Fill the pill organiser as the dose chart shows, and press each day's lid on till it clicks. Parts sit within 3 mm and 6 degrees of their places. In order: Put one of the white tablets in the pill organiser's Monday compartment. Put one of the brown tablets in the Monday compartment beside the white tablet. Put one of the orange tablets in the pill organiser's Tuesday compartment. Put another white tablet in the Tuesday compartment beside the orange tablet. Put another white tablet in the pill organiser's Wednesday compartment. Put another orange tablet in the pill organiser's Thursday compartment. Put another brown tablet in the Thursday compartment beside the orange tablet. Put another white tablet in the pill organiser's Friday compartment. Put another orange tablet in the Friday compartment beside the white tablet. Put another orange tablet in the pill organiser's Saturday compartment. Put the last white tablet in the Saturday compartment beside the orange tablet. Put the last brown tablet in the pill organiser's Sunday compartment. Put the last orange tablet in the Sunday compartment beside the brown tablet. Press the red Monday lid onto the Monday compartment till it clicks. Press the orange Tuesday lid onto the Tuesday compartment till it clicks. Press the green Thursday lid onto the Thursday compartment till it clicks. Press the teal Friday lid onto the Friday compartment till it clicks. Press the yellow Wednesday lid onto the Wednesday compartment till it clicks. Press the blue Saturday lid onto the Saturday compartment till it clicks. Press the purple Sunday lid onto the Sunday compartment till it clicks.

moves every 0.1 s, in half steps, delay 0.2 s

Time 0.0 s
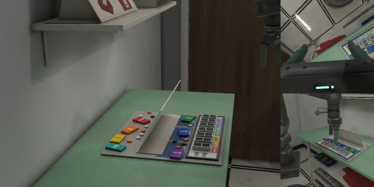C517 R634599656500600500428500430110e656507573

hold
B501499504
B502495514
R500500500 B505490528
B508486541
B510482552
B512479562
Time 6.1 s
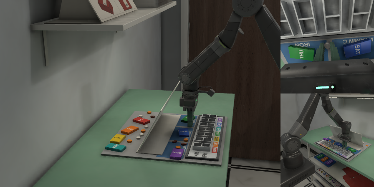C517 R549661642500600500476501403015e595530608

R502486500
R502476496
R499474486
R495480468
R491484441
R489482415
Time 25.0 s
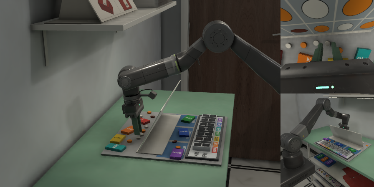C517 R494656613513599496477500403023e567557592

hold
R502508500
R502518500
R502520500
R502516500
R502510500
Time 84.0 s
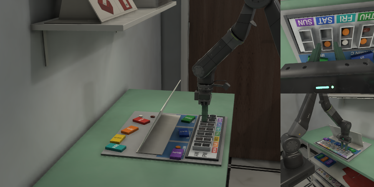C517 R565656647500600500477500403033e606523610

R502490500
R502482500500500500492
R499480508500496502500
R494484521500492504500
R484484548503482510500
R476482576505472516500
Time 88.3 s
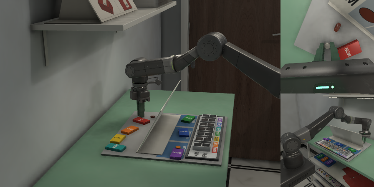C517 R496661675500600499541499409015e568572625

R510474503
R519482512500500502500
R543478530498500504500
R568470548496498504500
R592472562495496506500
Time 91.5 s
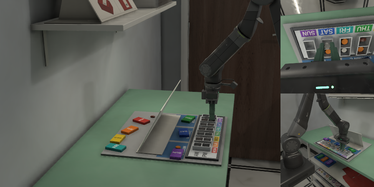C517 R573655646500600500477500403015e610521608

hold
hold
hold
hold
hold
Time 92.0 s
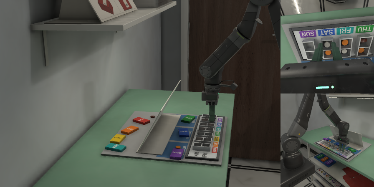C517 R573656646500600500477500403033e610521609

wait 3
R502500500500500500467
hold
hold
R500498498
hold
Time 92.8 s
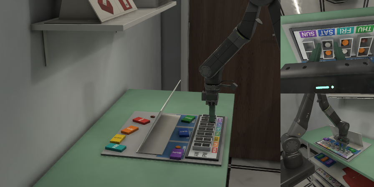C517 R573656646500600500477500403033e610521609

hold
R502502500
R500506498
R498510498
R498510498
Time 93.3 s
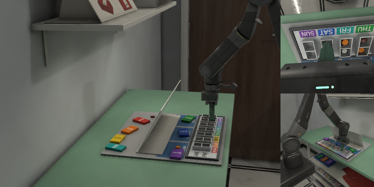C517 R573656646500600500477500403000e609521609

R500508500
R502506500
hold
R506500497
hold
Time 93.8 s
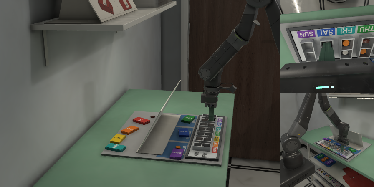C517 R572659646500600500477500403000e607523610

R506500499
hold
R504500500
R502498498
R502494498
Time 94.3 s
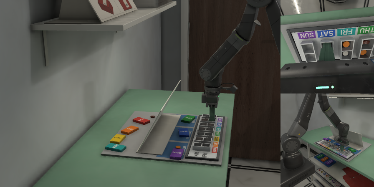C517 R573659646500600500477500403000e608522610

R502486500
R502480500
R500480500502500502533
R498488498
R498494498500500500500
hold
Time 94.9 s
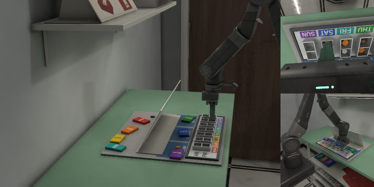C517 R573656646500600500477500403000e610521609

hold
hold
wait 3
R502494498
R502490500500500500486
R499488508500502502500
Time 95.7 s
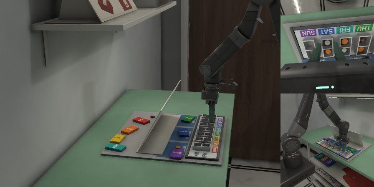C517 R572655646500600500477500403033e611520608

R494486523
R486482549500506504500
R478480576503510506500
R470484601503514508500
R465486611501516508500
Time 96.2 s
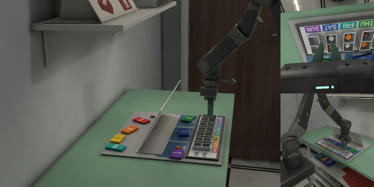C517 R571652651498600500474500403019e612520610

R462488616501516508500
R455490612501514506500
R447490603498512502500
R435490590497510494500
R421492567495506486500
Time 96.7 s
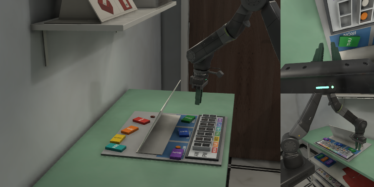C517 R560648681492600501461498408019e608528625

R409492540494500480500
R398496509496494480500
R394500479497486484500
R397508451497478488500
R406516432499474492500
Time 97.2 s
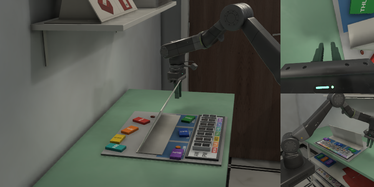C517 R540647697504600497458498409019e590548636

R421526420500472496500
R435532421500470498500
R457528439500476500500
R474524460500486502500
R488514479500492502500
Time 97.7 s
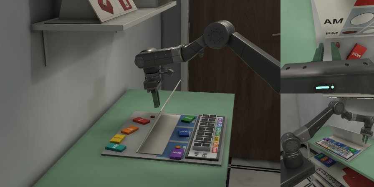C517 R514653679514599497482500402019e574562627

R495506490
R500500496
hold
hold
hold
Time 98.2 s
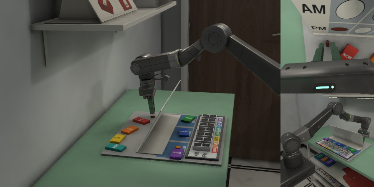C517 R510656673514599499489500401019e572564624

R502510498
R500520498500498500500
R500522498
R502516500
R502508500
R502504498500500500490
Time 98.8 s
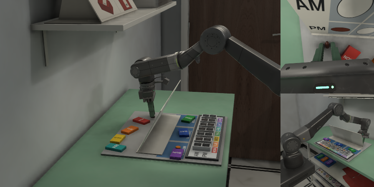C517 R509661673514599498490500400019e571566624

hold
hold
hold
hold
hold
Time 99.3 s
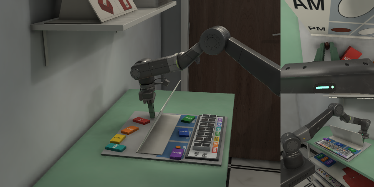C517 R510662673514599498490500400010e571566624

R502496500
R502486500
R502474500
R504472506500496500500
R511476517500492500500
R525470538498482498500
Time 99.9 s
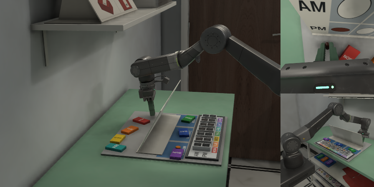C517 R510658673514599499491500400010e571565624

R543460561498472498500
R563460575496462502500
R579466578494456504500
R592474568495452508500
R599482550495448512500
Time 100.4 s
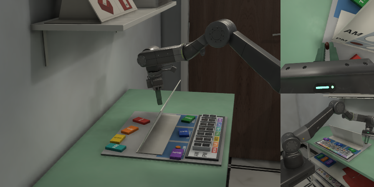C517 R521650688514599499516497401010e577560630

R600490518497448514500
R597498486499448516500
R592502450503448514500
R588506426507446509500
R578510407508444503500
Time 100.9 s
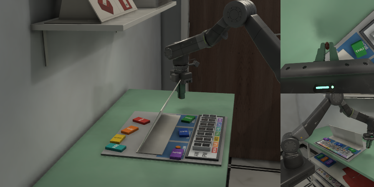C517 R547647694501600500560499420010e595543634

R568514398512444495500
R553518395513446489500
R542520402511450487500
R530518427507462489500
R518514454505476494500
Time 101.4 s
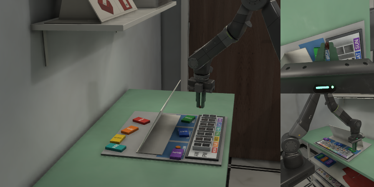C517 R564651672499600509590504456010e607526618

R510510475502488496500
R505506488500496498500
hold
R502500498500500500500
hold
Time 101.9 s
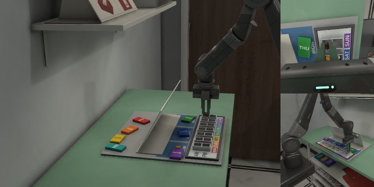C517 R568654660503599513597500476010e607524612

hold
R502502500
R502506500
R502506500
R502502500500500500523
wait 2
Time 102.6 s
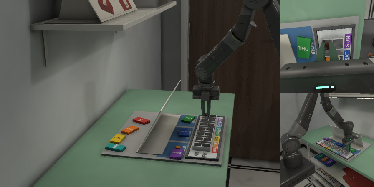C517 R568656660503599513597500476010e606524613

hold
hold
hold
hold
hold
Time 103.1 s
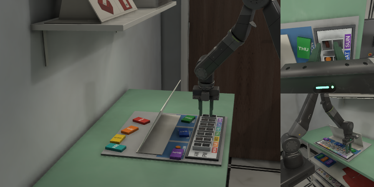C517 R568656660503599513597500476033e606524613

hold
R502496498498500500500
R502494498494500503500
R502494500488500503500
R500496500486500503500
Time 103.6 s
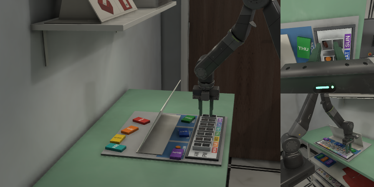C517 R568655660503599512597500476033e606524613

R500498498486500503500
R502498498488500503500
hold
R502500498498500502500
hold
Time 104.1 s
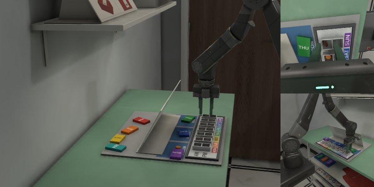C517 R568655660500600500597500476033e607524616

hold
hold
R502498500500500500467
hold
hold
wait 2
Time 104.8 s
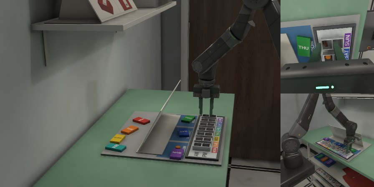C517 R568655660500600500597500476021e608525616

hold
R500498498500504500500
R502498498500512500500
R502498498500524500500
R502496498500540500500
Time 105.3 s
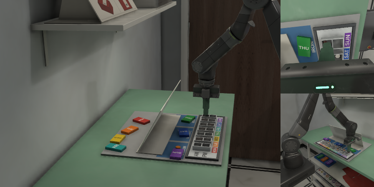C517 R568655660500600500597500474000e607525616

R500498498500554500500
R500498500500562500500
R500498500500566500500
R502498498500568500500
R502500498500568500500
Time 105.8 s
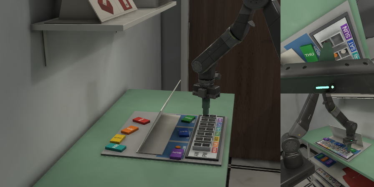C517 R568655660500600500575500434000e607525616

R500500498500568500500
R500500498500566500500
R502500498500562500500
R502500498500552500500
R502500500500540500500
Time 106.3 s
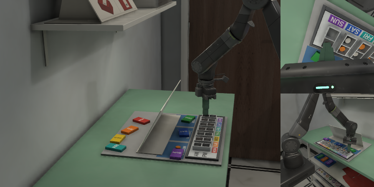C517 R568655660500600500522500402000e607525616

R500500500500526500500
R502500498500514500500
R502504498
R502510498
R502512500
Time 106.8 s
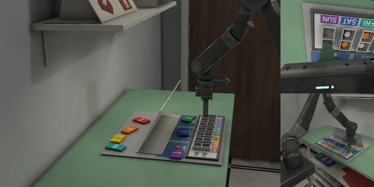C517 R568656660500600500494500400000e607525617

R502512498
R502508498
R500504498
R502502500502512502500
R504500500502530502500
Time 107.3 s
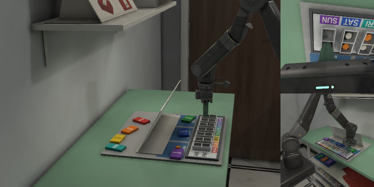C517 R568659660500600500494500400000e605526618

R506500499500542500500
R506500499500546500500
R506500497500536500500
R504500498
R502498498
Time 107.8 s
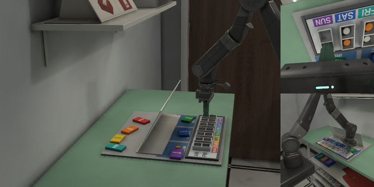C517 R568659660500600500464500407000e605526618

R502492500500500500500
R502486500
R502480498
R500482498500490500533
R498486498500472500500
